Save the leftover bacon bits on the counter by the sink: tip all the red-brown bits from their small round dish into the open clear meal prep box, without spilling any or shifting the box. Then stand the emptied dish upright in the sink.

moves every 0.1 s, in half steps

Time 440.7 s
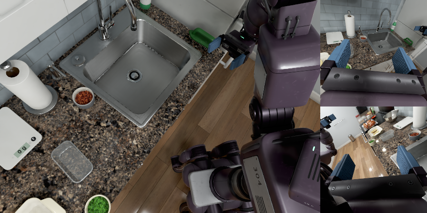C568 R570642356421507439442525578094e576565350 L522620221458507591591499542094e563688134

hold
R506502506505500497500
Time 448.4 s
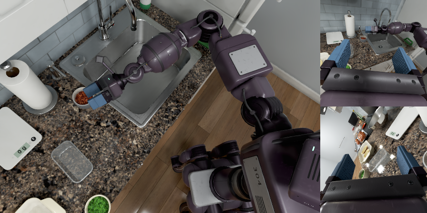C568 R459675324416513447466564569094e566653399 L522620221458507591591499542094e562688134

R456554509509540485500e449482473
R459558507514542484500e444494469
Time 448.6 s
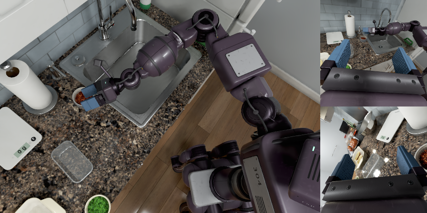C568 R454681325410519461481563575094e561651396 L522620221458507591591499542094e563688134

R462562508519546481500
R468554509523546480500
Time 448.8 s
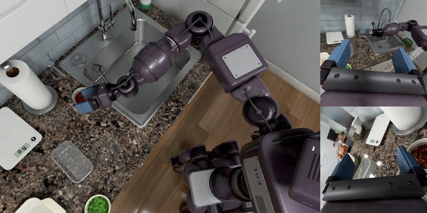C568 R450688326406527478498559581094e555651393 L522620221458507591591499542094e562688134

R478542510527544480500
R488530510531540478500
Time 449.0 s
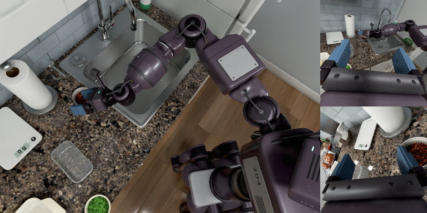C568 R447693327407536497516550585094e549652388 L522620221458507591591499542094e562688134

R492520510534538476500
R495510510533536474500
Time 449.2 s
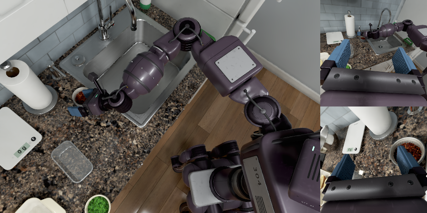C568 R446695328411543515532537587094e544652384 L522620221458507591591499542094e562688134

R499504510534534471500
R503502508529528467500
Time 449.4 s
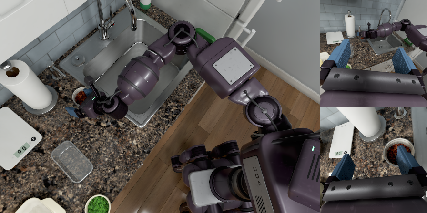C568 R446696329419550531546521586094e539652379 L522620221458507591591499542094e562688134

R505506504519522464500
R502510503510516467500
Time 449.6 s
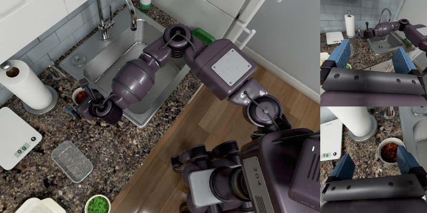C568 R447696330429557542555508583094e535652375 L522620221458507591591499542094e562688134

R501510502502512477500
R500506500499506487500
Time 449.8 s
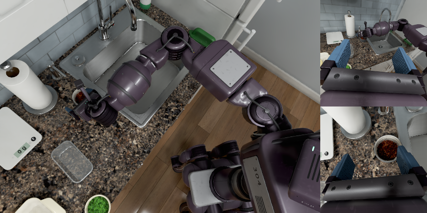C568 R447698330437563546559501580094e533652373 L522620221458507591591499542094e562688134

hold
hold
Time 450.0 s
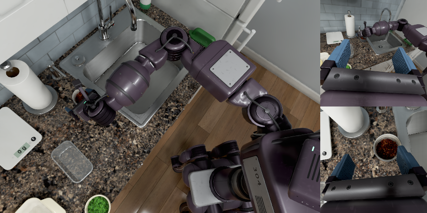C568 R447698330439565546560500580094e532651372 L522620221458507591591499542094e562688134

hold
R490514507500506500460
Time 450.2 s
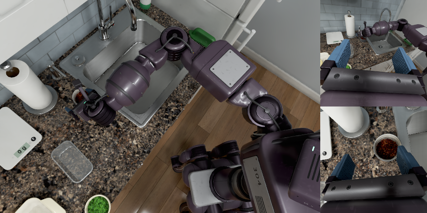C568 R447698330439565546560500580094e532651372 L522620221458507591591499542094e562688134

R479530516501510502460
R469548522501516502460
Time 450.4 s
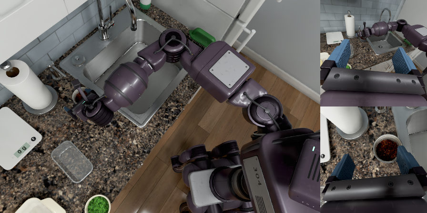C568 R445701331441564548563500578089e531653371 L522620221458507591591499542094e563688134

R461554528500518500460
R466552524500514500473
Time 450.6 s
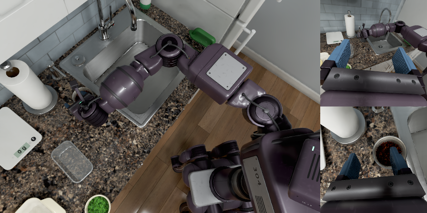C568 R441707334444564552568500573060e529657368 L522620221458507591591499542094e562688134

R475544521500508500473
R484530515
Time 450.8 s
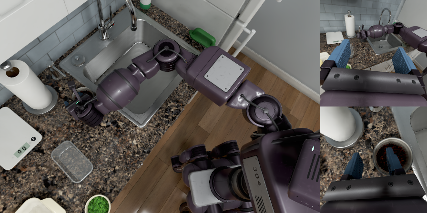C568 R438712337446565554571500571046e528660365 L522620221458507591591499542094e562688134

R490518511
R496510505
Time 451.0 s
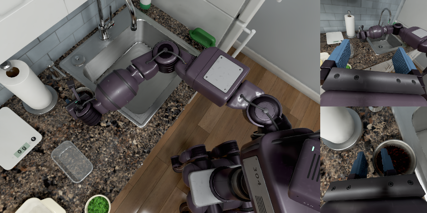C568 R436714338446565554571500571033e528661365 L522620221458507591591499542094e562688134

hold
hold
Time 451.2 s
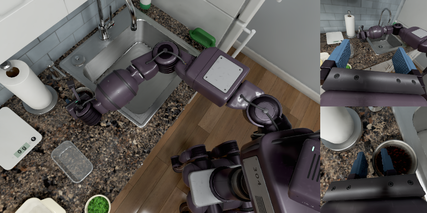C568 R436714338446564554571500571033e528662365 L522620221458507591591499542094e562688134

R502500499500500500467
hold
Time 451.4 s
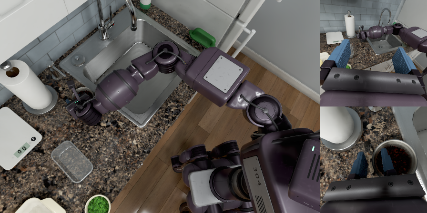C568 R436714338446564554571500571033e528662365 L522620221458507591591499542094e562688134

hold
hold
